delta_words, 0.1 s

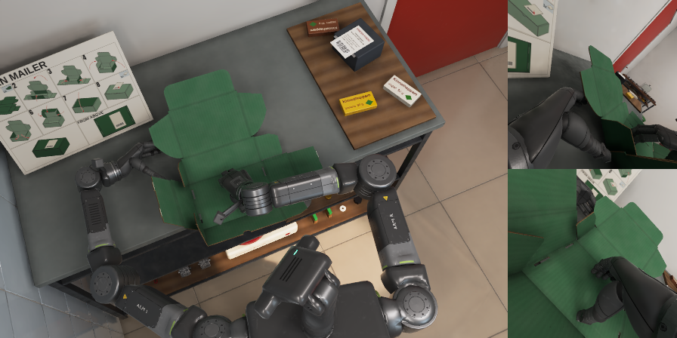R -110 1314 509, -2 100 2, -55 -2 83, 79, tips 15 -1 124, 21 94 125, 4 93 126, -12 95 122, -27 95 107. L -308 1280 610, 96 26 -13, -13 -3 -99, 96, tips 15 13 123, 21 -106 124, 4 -106 125, -12 -107 122, -28 -103 103. Base. Camera 2191, -4 91 41, 100 4 0

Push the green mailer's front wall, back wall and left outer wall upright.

R right 1 down 2 away 1 tipaway 1 close 4t498503500i500500500m499499500r500500500l499502499 L right 23 down 4 away 11 tipaway 4 cw 4 tipright 1t500500500i500500500m500500500r500500500l500499500
